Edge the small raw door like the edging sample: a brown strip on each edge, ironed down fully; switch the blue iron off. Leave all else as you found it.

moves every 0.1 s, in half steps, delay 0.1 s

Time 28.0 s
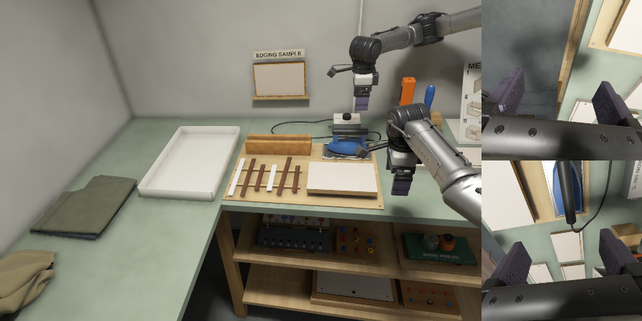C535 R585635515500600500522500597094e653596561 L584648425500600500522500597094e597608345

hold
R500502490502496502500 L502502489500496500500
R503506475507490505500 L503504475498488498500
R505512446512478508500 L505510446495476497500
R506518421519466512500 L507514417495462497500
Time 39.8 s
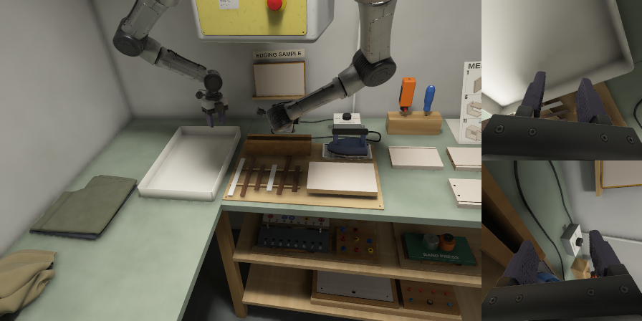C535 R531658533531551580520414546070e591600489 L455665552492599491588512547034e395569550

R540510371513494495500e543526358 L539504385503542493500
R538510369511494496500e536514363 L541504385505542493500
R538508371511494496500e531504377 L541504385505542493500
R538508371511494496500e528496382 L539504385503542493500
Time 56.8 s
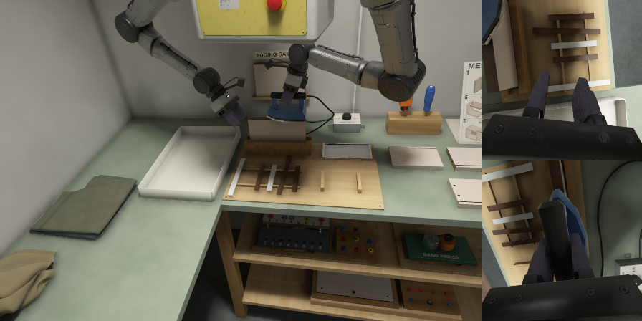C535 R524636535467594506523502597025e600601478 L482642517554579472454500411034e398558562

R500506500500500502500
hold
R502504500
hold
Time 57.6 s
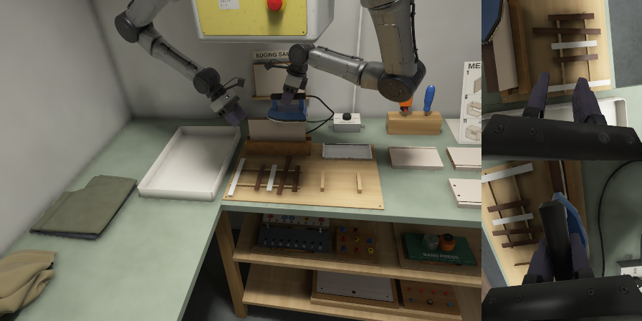C535 R524636535466594506523502597025e600601478 L481642517554579472454500411034e398558562

hold
hold
R500504500
R498504500
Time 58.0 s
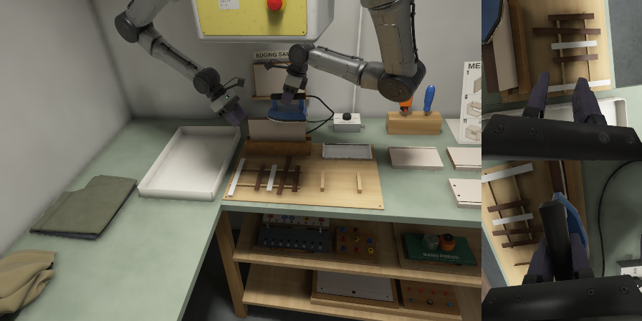C535 R524636535466594506523502597025e600601478 L482642517554579472454500411034e398558562

R490504502
R478504505
R465504508
R459504509
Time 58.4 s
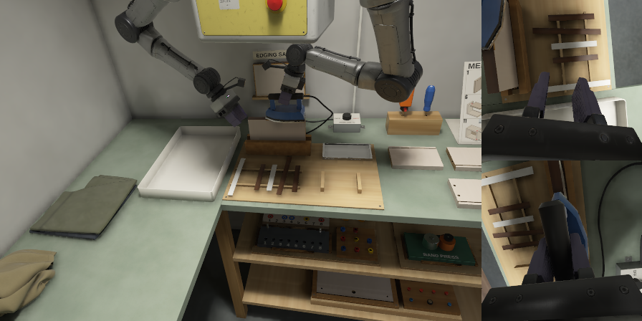C535 R520636536466594506523502597025e597601480 L482642517554579472454500411034e398558562

R453504510
R453504510
R453504510
R455504510
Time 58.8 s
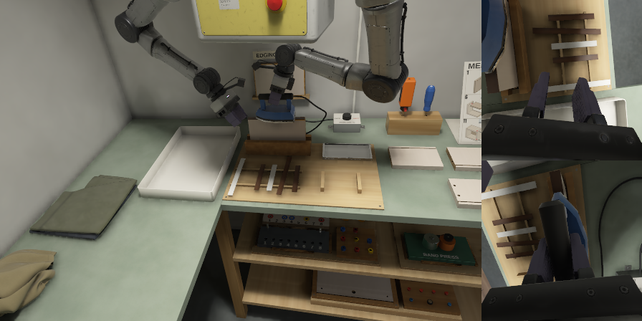C535 R511636538466594506523502597025e589603484 L482642517554579472454500411034e398558562

R460504506
R468504505
R480504502
R490504502
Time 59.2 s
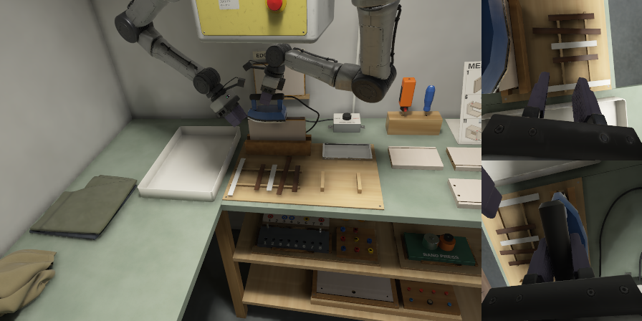C535 R504636539466594506523502597025e583603486 L482642517554579472454500411034e398558562

hold
hold
hold
hold
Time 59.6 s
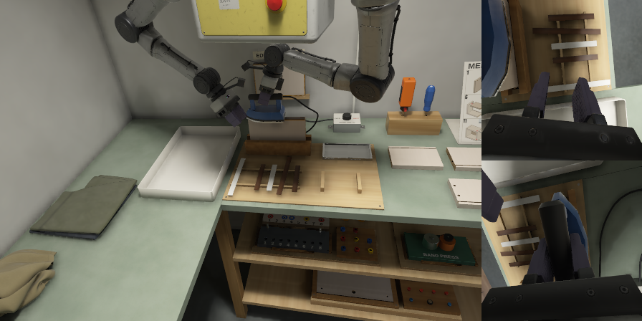C535 R504636540466594506523502597025e583603487 L482642517554579472454500411034e398558562

hold
hold
hold
hold
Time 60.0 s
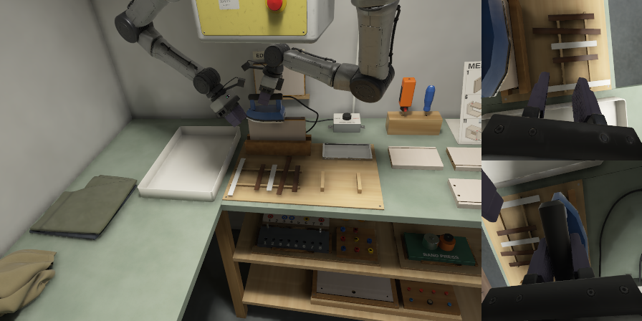C535 R504636540466594506523502597025e583603487 L482642517554579472454500411034e398558562

hold
R500502500
R502496500
R502486500
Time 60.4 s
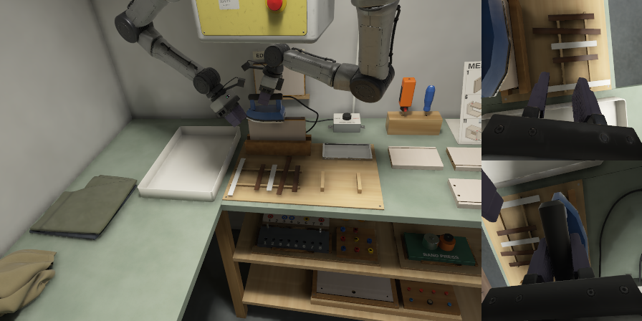C535 R504636540466594506523502597025e583603487 L481642517554579472454500411034e398558562

R506468499
R508454500e503498503
R510456500
R505468497
